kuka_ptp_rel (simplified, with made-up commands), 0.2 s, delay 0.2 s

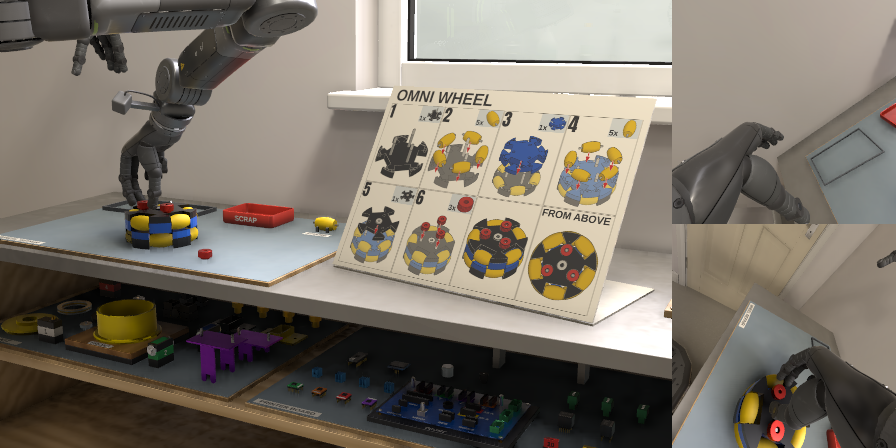R joints 100 38 -118 106 -84 29 168, 441 -57 81, 0 0 -100, 27 96 0, 31, tips 15 24 125, 23 70 126, 6 69 125, -10 40 66, -21 39 60. L joints 73 25 -39 93 38 -103 37, 590 162 284, 0 0 -100, -100 0 0, 96, tips 15 12 123, 21 -106 124, 4 -106 125, -13 -107 122, -28 -104 102. Torso joints 251. Base. Camera -662 -1024 361, 86 47 -22, 48 -88 -1

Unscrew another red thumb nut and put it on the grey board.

R: PTP_REL {A1 -0.53, A2 0.12, A3 0.65, A4 -0.45, A5 1.55, A6 0.45, A7 -2.29}
R: GRIP(13.6)
R: SET_thumb({thumb_x 0.1, thumb_y 2.6, thumb_z -0.4})
R: SET_index({index_x 0.0, index_y -2.4, index_z 0.1})
R: SET_middle({middle_x 0.0, middle_y -2.4, middle_z 0.1})
